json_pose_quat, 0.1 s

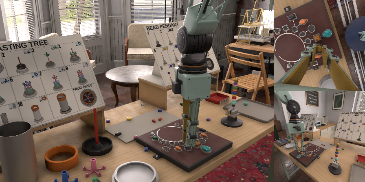R 566 -242 66, 0 0 -100, -86 51 0, 20. Base. Camera 7 457 559, 72 -60 -34, -65 -76 -2
{"arm": {"position": [0.566, -0.242, 0.066], "rotation": [0.001, -0.496, 0.868, 0.002], "gripper": 0.020}, "base": [0.000, 0.000, 0.000]}

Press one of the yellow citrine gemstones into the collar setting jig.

{"arm": {"rotation": [0.001, -0.496, 0.868, 0.001], "gripper": 0.011}}
